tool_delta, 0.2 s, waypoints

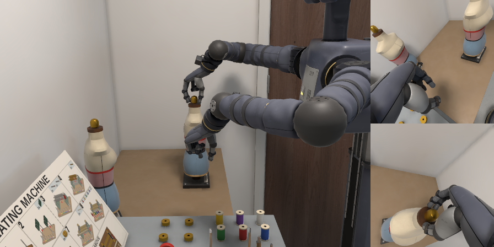R 24 324 1387, 0 100 0, -80 0 60, 34, tips 15 22 124, 24 71 126, 6 71 125, -10 41 64, -22 40 57. L 48 418 1030, 15 97 21, 81 0 -59, 10, tips 14 -29 124, 15 -65 126, 6 -44 74, -10 -40 66, -21 -39 60. Base. Camera 680, -1 29 96, 100 3 0

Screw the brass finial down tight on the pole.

R500501501500500486499t500499500i500501500m500500500r500500502l500500501 L500500500500500500499t500500500i500500500m500500500r500500500l499500499 B500500500
